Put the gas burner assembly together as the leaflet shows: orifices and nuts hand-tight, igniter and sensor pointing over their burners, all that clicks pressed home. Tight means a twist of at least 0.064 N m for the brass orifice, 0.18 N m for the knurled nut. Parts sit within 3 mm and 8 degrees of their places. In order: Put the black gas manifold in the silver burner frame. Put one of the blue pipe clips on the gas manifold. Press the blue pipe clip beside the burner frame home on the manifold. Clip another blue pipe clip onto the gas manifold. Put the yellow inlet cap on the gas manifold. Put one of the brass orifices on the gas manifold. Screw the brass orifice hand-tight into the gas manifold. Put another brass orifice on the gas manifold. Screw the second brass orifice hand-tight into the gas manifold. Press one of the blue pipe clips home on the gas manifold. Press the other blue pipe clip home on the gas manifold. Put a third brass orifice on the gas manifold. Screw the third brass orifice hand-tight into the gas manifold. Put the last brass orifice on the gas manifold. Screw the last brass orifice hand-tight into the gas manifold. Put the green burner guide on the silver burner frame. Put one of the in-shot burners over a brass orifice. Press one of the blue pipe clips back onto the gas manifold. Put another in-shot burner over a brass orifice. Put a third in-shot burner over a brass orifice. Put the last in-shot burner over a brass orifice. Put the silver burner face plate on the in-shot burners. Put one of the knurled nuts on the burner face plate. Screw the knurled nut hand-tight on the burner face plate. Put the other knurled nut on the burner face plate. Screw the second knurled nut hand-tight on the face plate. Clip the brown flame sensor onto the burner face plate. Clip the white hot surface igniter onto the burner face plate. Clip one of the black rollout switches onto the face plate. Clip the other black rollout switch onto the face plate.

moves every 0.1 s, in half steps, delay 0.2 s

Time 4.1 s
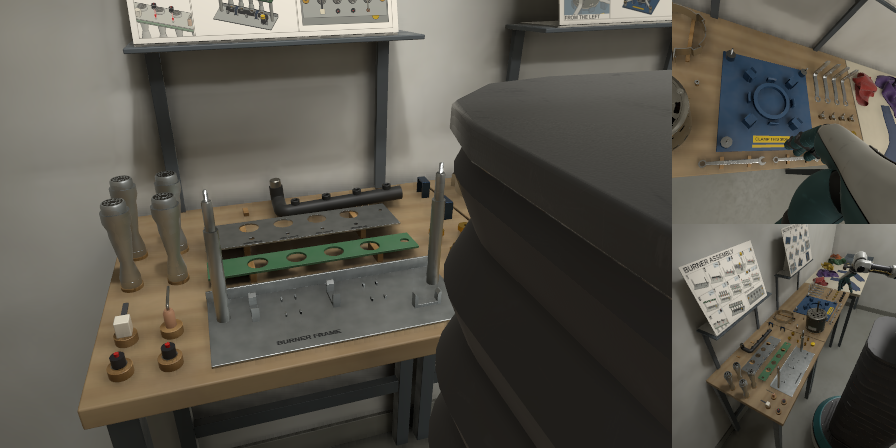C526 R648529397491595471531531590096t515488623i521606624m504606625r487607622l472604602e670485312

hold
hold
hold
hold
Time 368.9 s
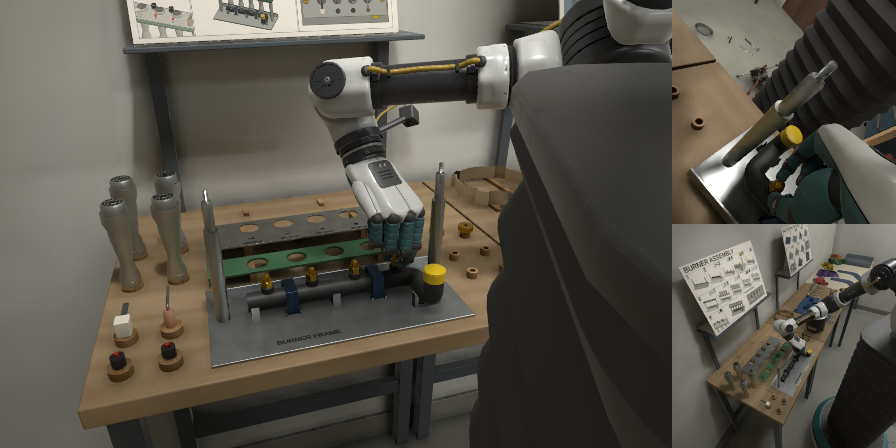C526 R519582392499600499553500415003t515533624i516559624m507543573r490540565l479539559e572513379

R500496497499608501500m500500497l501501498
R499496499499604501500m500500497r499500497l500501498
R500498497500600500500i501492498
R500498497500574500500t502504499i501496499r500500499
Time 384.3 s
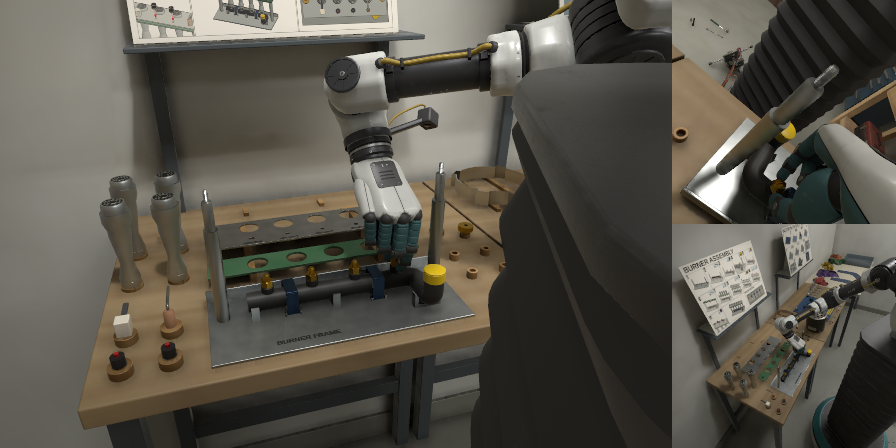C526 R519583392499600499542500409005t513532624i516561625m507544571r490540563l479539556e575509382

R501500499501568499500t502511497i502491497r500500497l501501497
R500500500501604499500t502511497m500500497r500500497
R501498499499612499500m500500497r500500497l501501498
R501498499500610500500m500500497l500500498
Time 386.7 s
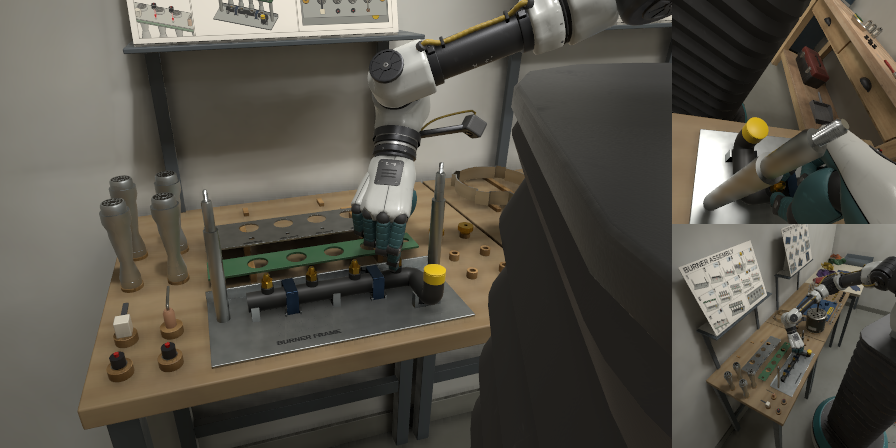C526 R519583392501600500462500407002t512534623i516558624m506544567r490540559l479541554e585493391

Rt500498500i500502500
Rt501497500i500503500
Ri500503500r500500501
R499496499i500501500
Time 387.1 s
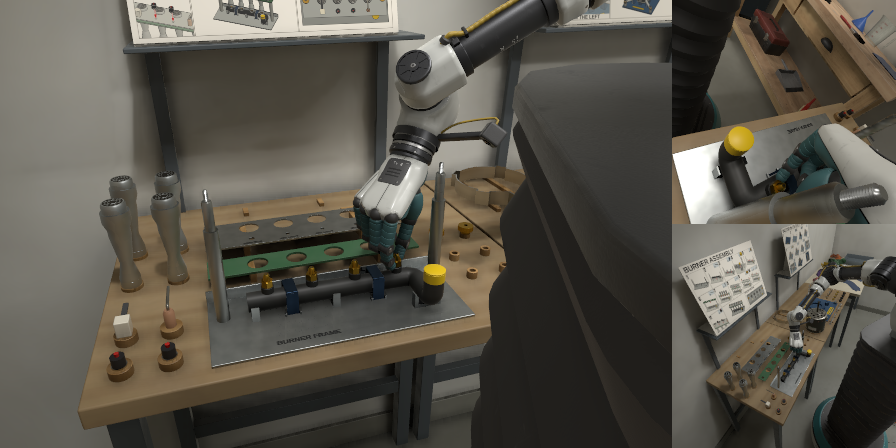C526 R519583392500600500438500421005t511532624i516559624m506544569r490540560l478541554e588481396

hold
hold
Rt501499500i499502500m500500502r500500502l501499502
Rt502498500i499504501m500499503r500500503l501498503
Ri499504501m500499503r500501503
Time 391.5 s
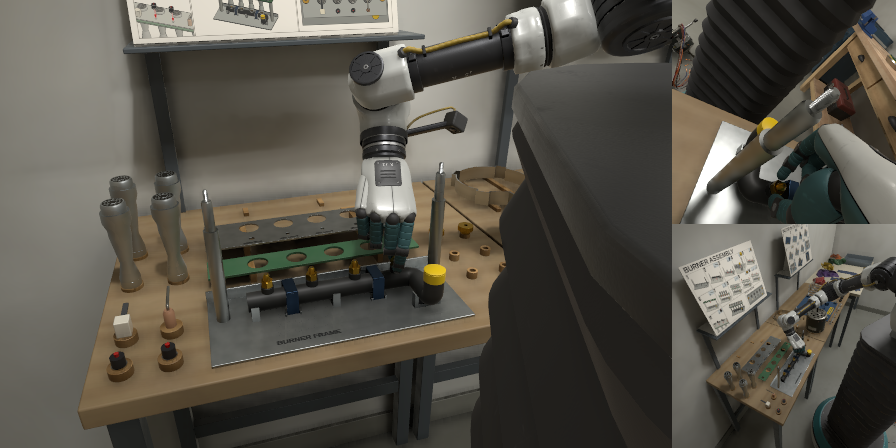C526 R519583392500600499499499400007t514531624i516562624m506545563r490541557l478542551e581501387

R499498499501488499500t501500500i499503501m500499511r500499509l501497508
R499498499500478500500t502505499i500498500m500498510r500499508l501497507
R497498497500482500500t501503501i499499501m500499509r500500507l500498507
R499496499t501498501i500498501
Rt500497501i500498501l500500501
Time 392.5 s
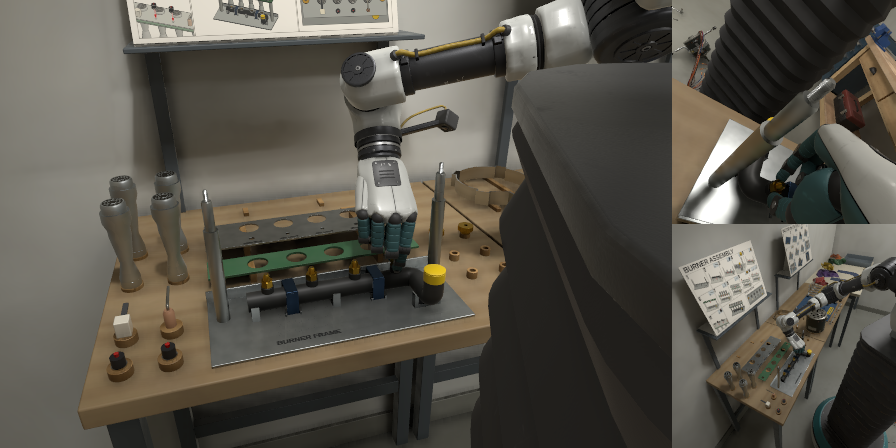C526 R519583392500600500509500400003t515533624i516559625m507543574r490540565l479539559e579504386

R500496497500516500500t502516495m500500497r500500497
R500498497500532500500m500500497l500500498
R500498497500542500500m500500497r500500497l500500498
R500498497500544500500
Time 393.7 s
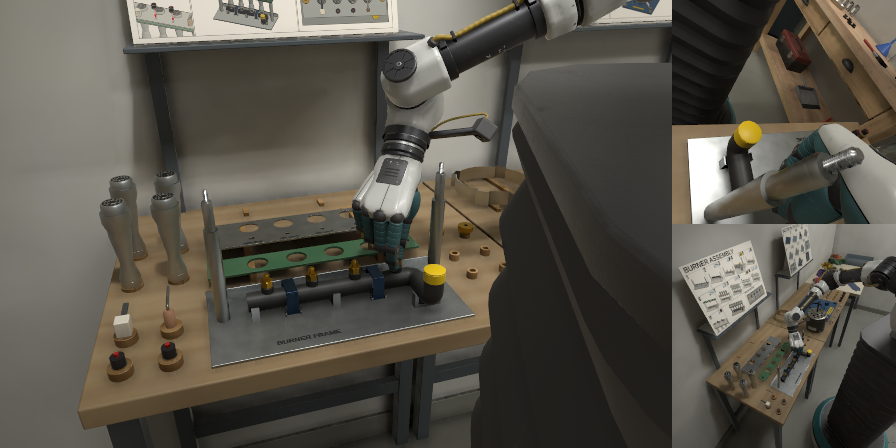C526 R519583392500600500455500411001t513534624i517557625m507544563r490541557l478541552e587487394

Rt500497500i501503500
Rt500496500i500505500
Rt501496500i499506500m500499503r499500503l501499502
Rt502497500i499505500m500500506r499499503l501498503
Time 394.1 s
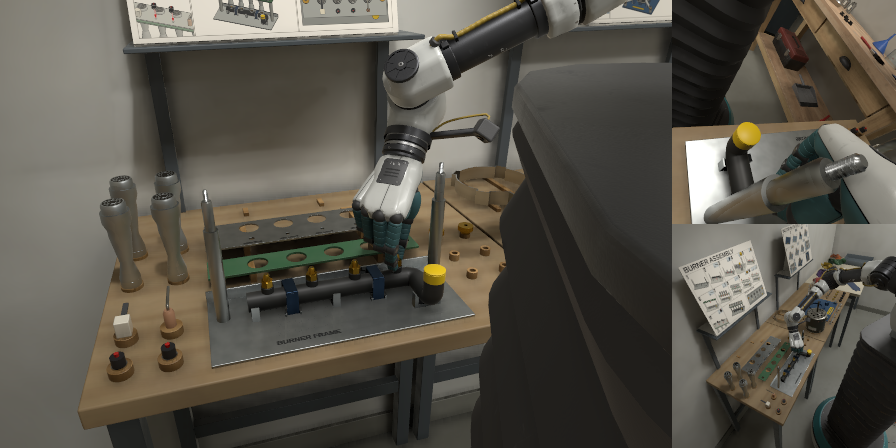C526 R519583392500600500452500412005t513531624i517559625m507544564r491541557l478540552e587487394

Ri499503500m500500506r500499507l501499505
Rm500500503r500499505
Rm500500502r500500504
Rm500500502r500500502l500500502
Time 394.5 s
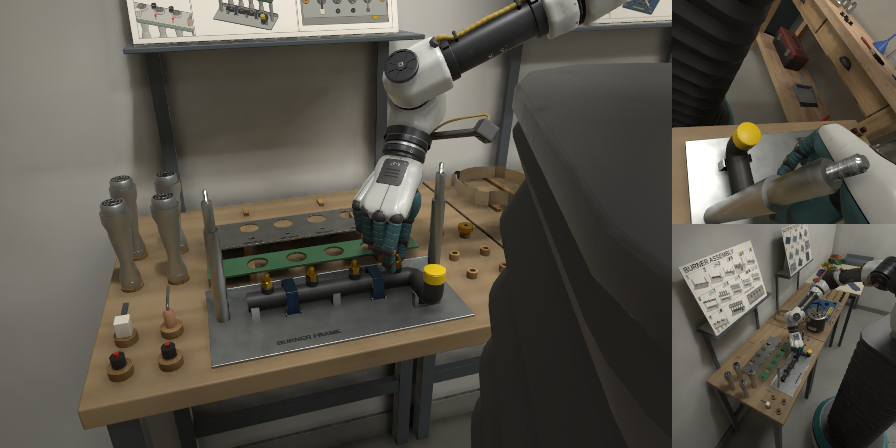C526 R519583392500600500453500412011t514528624i516565625m507543569r490541560l479539555e587487394

Ri499501500r500500502
Rm499500502
hold
R499496499500480500500m500501502
R500496500500446500500
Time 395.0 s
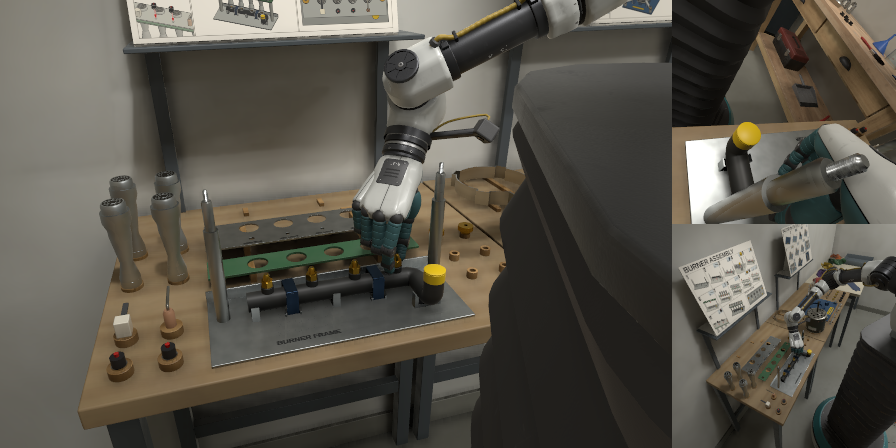C526 R519583392500600500453500412012t515527624i515567625m506543573r490540566l479538559e587487394

R500496497500414500500i500499500
R500498497500396500500t501505499i501496499m499500500r500500499l500501500
R499498499500396500500t500503500i500497500r499500500
R499496499501428499500t500505499i500496499m500500499r500500499
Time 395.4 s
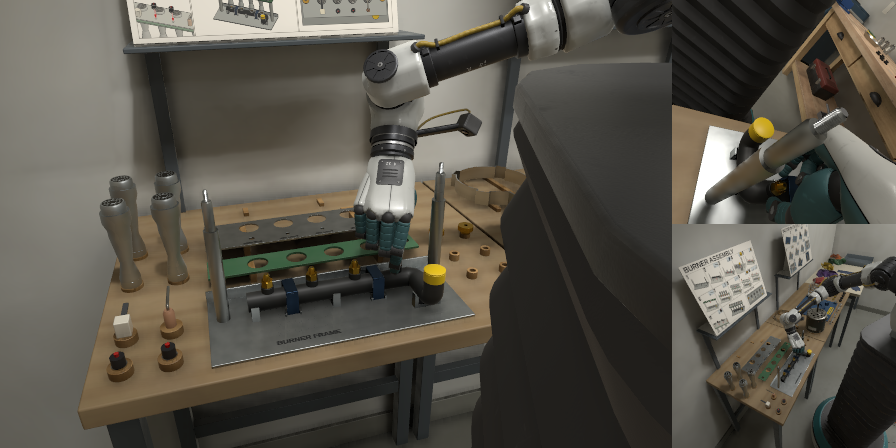C526 R519583392499600500489499401012t515527624i515566625m507544574r490540566l479539559e584496390

Rt501510498i501491498m500500497r500500497l500500498
R501496499501492499500t500501500i500499500m500500501r500500501l501500500
Rt501504499i501497499m500500499r500500499l500500499
Rt501510497i501492498m500500497r500500497l500500498
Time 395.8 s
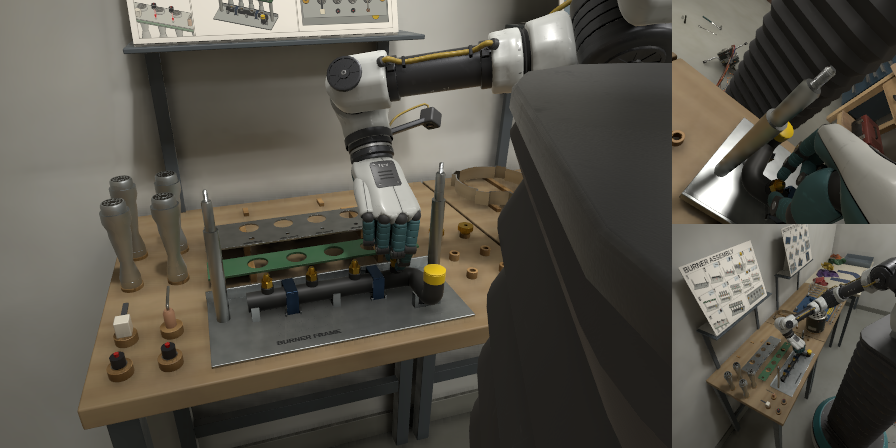C526 R519583392500600500530500404004t515533623i516560624m506543572r490540564l479539558e576508383

R500498497501504499500t502513495i502489496r500500497l501500497
R500498497501516499500t502514496i501489497m500500497r500500497l501501498
R500496497500532500500t502511497i501492497m500500497r500500497l501501498
R500496497500542500500t501509498i500494498m500500497l500500498
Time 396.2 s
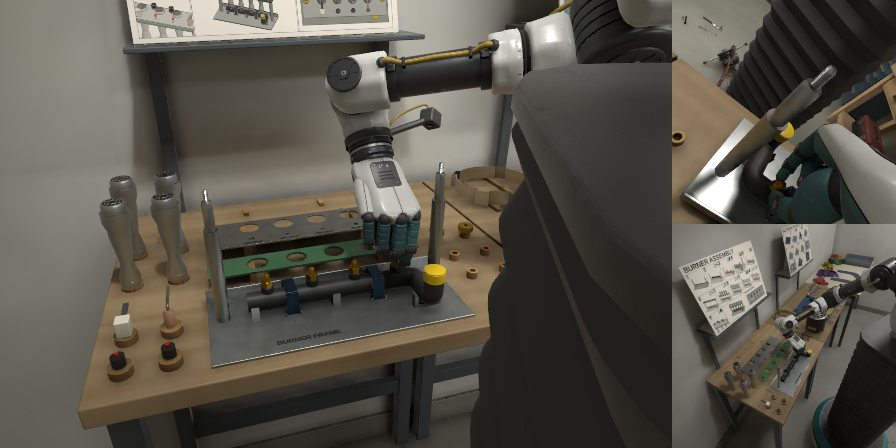C526 R519583392500600500529500404002t515534623i517559624m506543569r490540562l479539556e575509383

R500498497500544500500t501508498i500495499m500500497r500501497l500500498
R500498497500544500500t501510497i501493498m500500497l500500498
R500498497500544500500t502511496i502492497r500501498l500501498
R497498497499546501500t502513496i502490497m500501498r500501498l500501498
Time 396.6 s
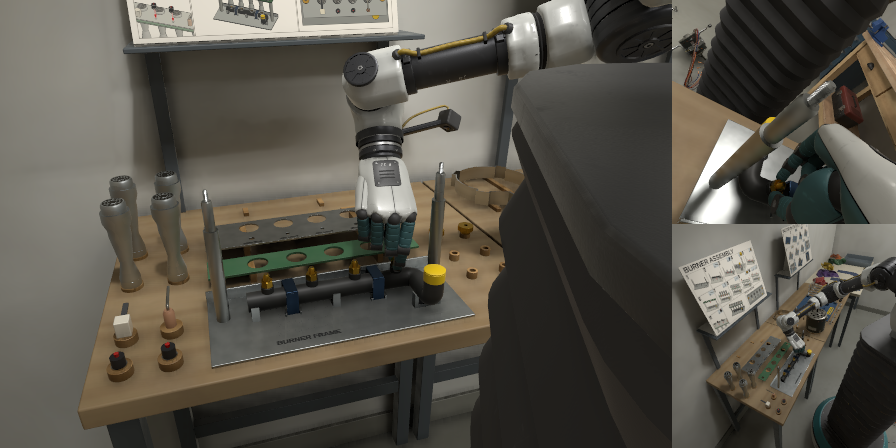C526 R519583392500600500503500400003t515534623i516559624m506543566r490540559l479540553e580503386

R498498496499542501500t502514495i501489496
R500496497500528500500t502515495i501489496m500501499r499501499l500501499
R500496497500512500500t501511497i501492497
Rt501504499i501497499r500500501
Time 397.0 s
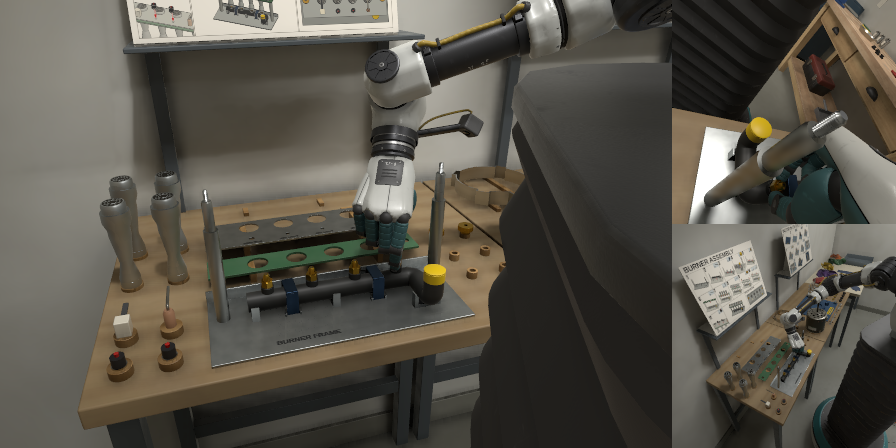C526 R519583392500600500477500403002t515534623i516558624m506544563r490541557l478541551e584495390

Rt501499500i501501500r501499501l500499501
Rt500498500i500503500m500499501
Ri500502500
hold
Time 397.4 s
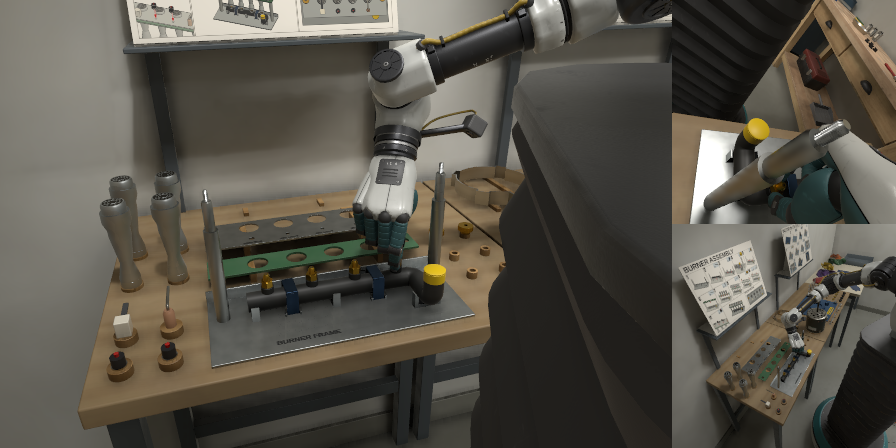C526 R519583392500600500472500404005t515532624i517560624m506545563r491541557l478541552e585493391

R499498499t501500500
hold
hold
R499496499500478500500t501501500i499503501m500500510r499499509l501498508
R499496499500458500500t501506499i500498500m500500508r499499507l501499506
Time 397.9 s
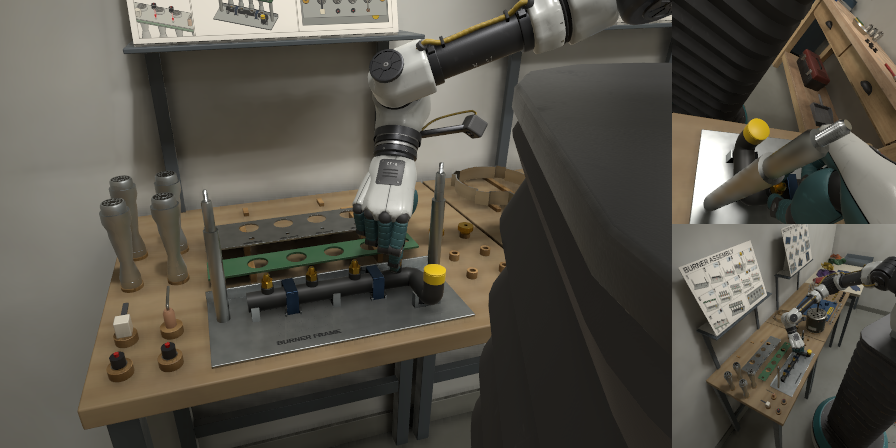C526 R519583392500600499472499404006t515531624i517561624m506544564r491541557l478541552e585493391

R497498497500462500500t501511497i500492498m500501503r499501502l501500502
R499498499t501515496i501487496m500500497r500500497l501501497
Rm500500497r500500497
R500496497500502500500t501514496i502490497m500500497r500500497l500500498
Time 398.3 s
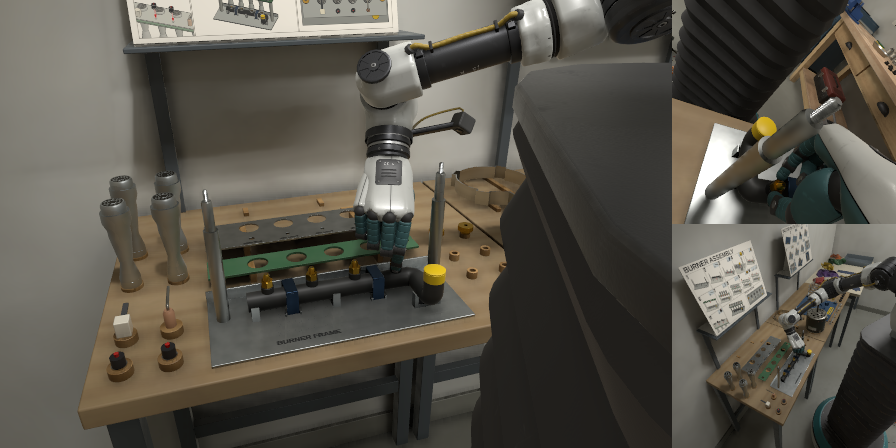C526 R519583392500600499490499400003t516533623i516560624m506544571r490540564l479540557e582499389

R500496497500516500500t501514495i502489496m500500497r500501497l500500498
R498498496500532500500m500500497l500500498
R498498496500542500500t501515495m500500497r500501498l500501498
R498498496500544500500r500501498l500501498
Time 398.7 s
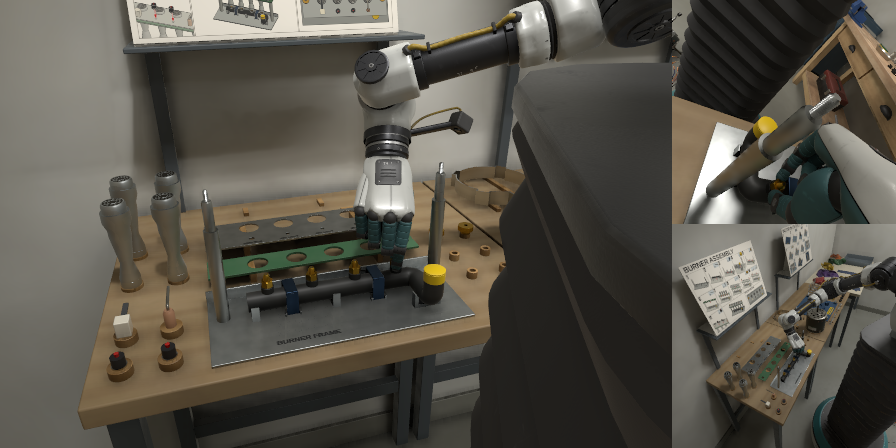C526 R519583392500600499489499401001t516535623i516559624m507544567r490541559l479540554e583498389

R498496496500544500500
R497496497500544500500m500501498r500501499l500501499
R497498497500546500500
R497498497500542500500
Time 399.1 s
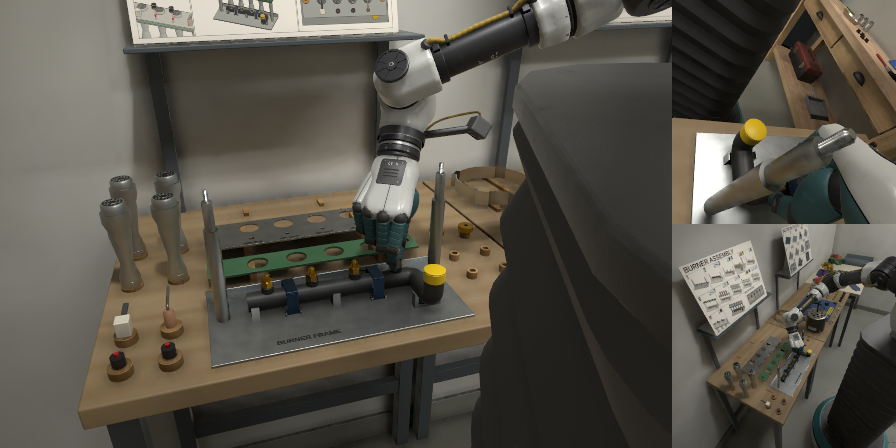C526 R519583392500600500461500408002t515534623i516558624m507544564r490542557l478541552e586490393

R497496497500528500500
Rt502512497i501492498r500501499
Rt501504499i500497499r500501500
Rt500499500i500501500r500499500
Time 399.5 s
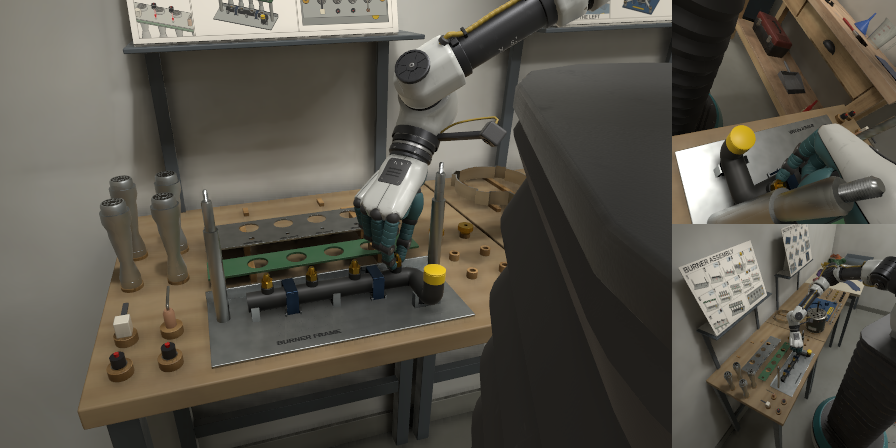C526 R519583392500600500439500421002t515534623i516558624m507545562r490542556l478542551e588481396

Rt500497500i500503500r500499500
hold
R499498499i500501500
hold
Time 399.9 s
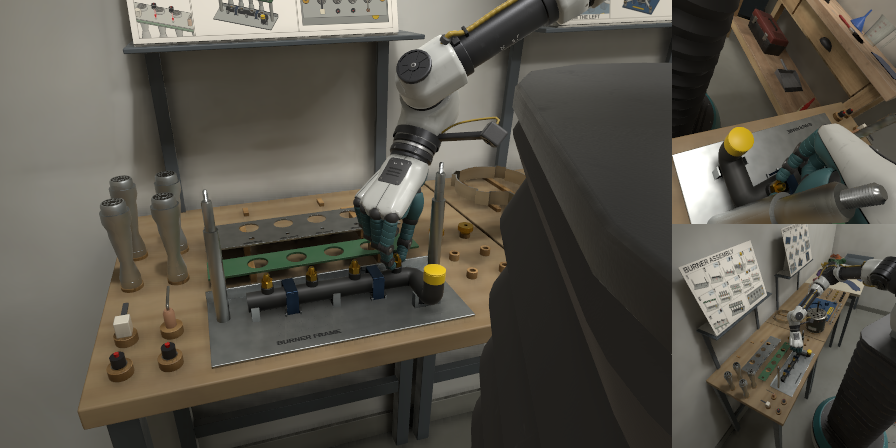C526 R519583392500600499438500422005t514532624i516559624m507545562r490542556l478542551e588481396

Ri500499500
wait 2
R500496497500464500500t500498500i499503501m500498503r500498503l501498502
R501496499501428501500t500497500i499504501m500499507r500499506l500499503
R500496497501404501500i499504501m500499505r500499505l500498506
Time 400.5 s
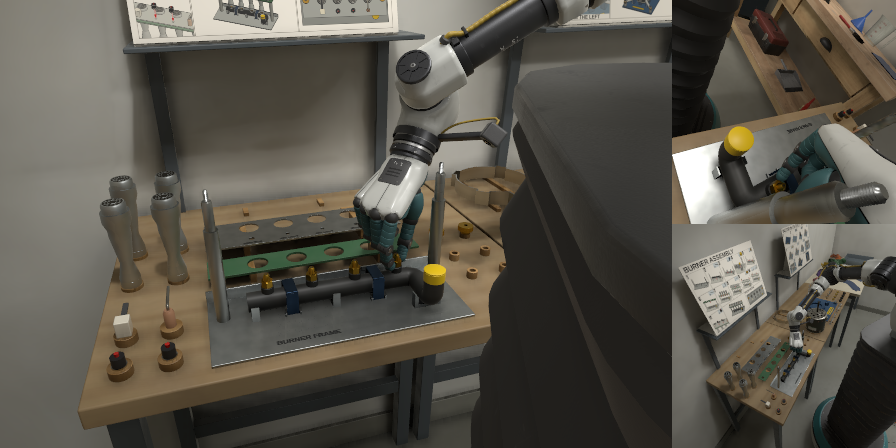C526 R519583392500600499438499422007t515531624i516560624m507545562r490542556l478542551e588481396

R501496499501398499500i500503500m499502505l500500504
R500498497501394499500t501502500i500499500m499500506r500500505l501499505
R499498499501386499500t501507499i501494499m500500505r500500503l501500502
R499498499500394497500t501500500i499500500m500500504r500500503l501499502
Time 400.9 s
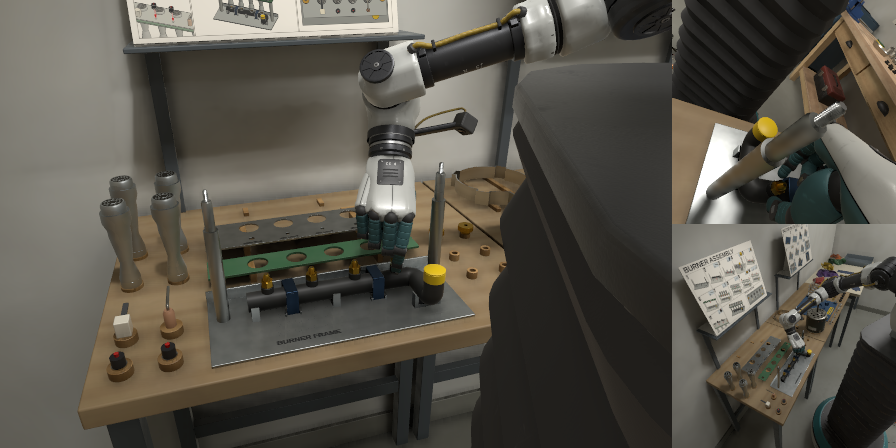C526 R519582392499600500497500400012t514528624i515566625m506544569r490540562l478540557e583497389

R499496499500432497500t500506499i500495499m500500501r499500500l501500500
R500496497t500499500i500501500m500500501r500500501l500500501
R501496499501494499500t500505499i501494499m500500499r500500499l500500499
Rt501508498i501492498m500500497r500500497l500500497
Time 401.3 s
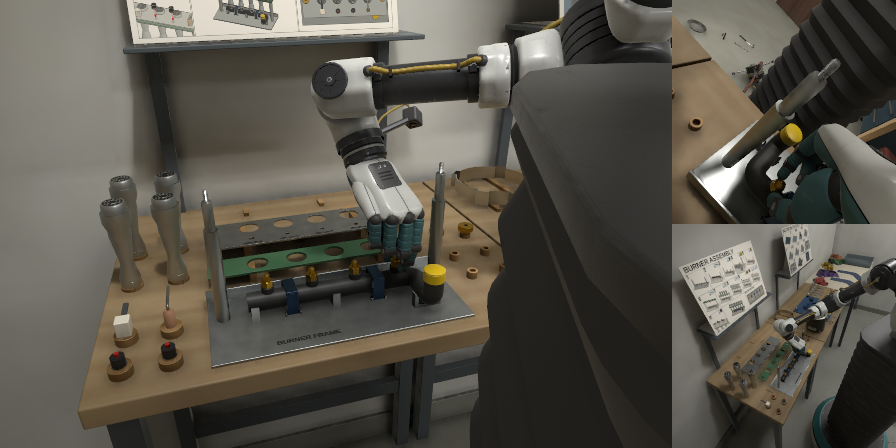C526 R519583392499600499551500414005t515533623i516561625m506543574r490540565l479539559e572513379

Rt501513496i502487496
Rt502513496i502488496m500500497r500500497l501500497
Rm500500497r500500497l501501498
R500498497500504500500t502514496i502488496m500500497l501501498
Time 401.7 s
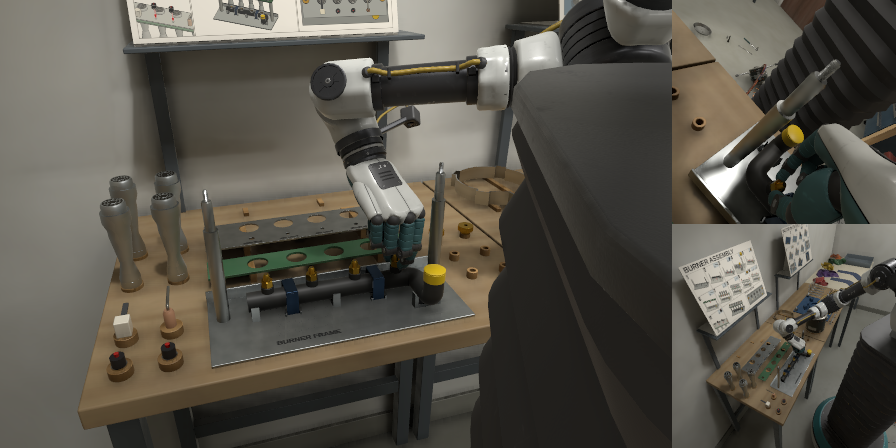C526 R519583392500600499552500415002t515534623i516558624m506544571r490540563l479539557e571514378

R501498499500520500500t501514496m500500497r500500497l500500498
R501498499500534500500i502487495m500500497l500500498
R501498499500544500500
R500498497500544500500t503514495m500500497r500501498l500501498
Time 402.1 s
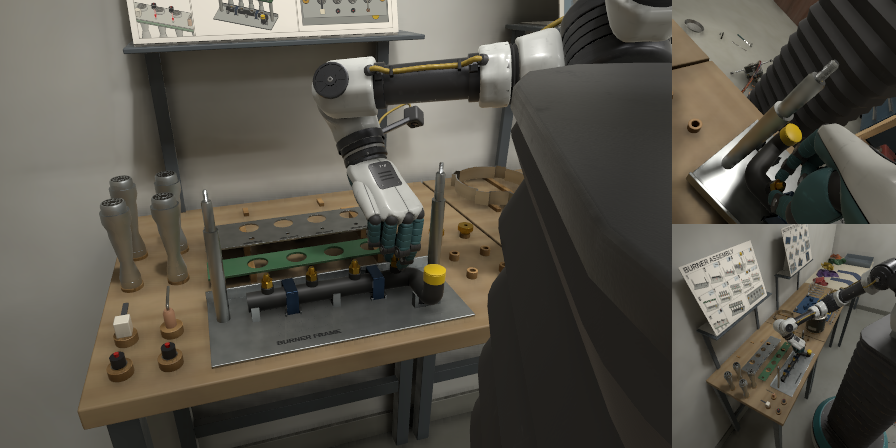C526 R519583392500600500545500411001t515534623i517558624m506544567r490540559l479540554e572513379

R499498499500544500500
R499498499500544500500
R499498499500544500500m500501498r499501499l500501499
R500498497500540500500
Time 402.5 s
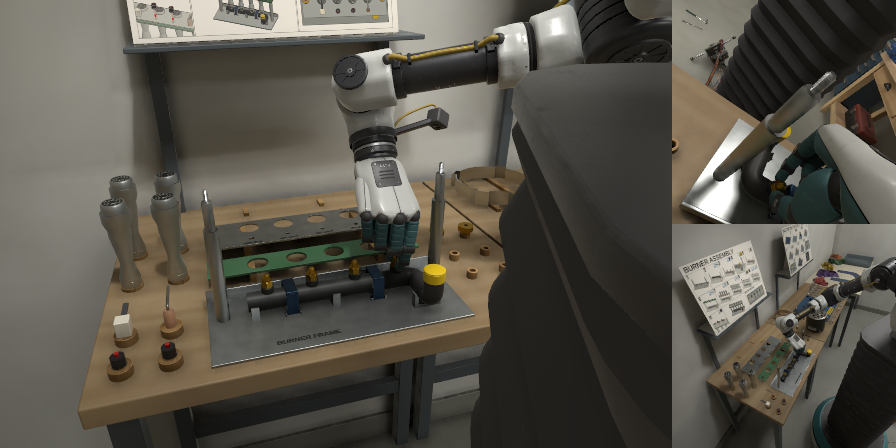C526 R519583392500600500518500402001t514535623i517558624m506544564r490541557l479541552e577507384

R500498497500524500500
R500498497500510500500t503509497i501492497r500501500
Rt501502499i500498499m500500501r501500500
Rt500499500i500502500
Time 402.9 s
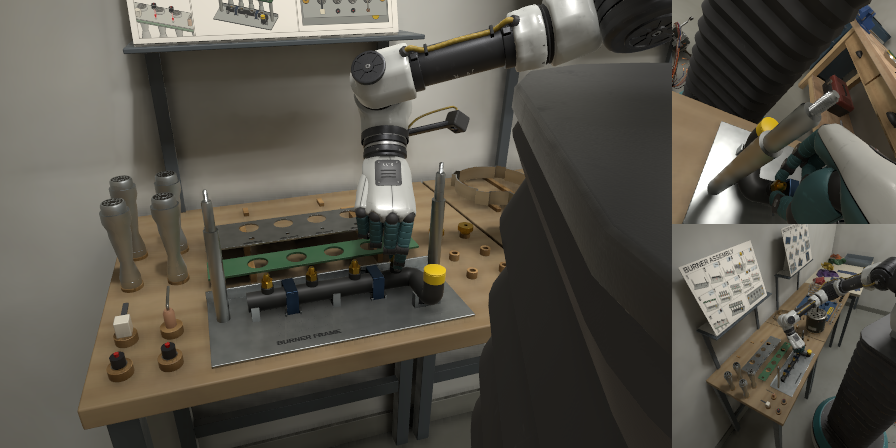C526 R519583392500600500496500400002t514534623i517558624m506545563r490541556l478542551e581500388

Rt500497500i500504500r500499500
hold
hold
R499496499t501498500m500499501r500500502l500499501
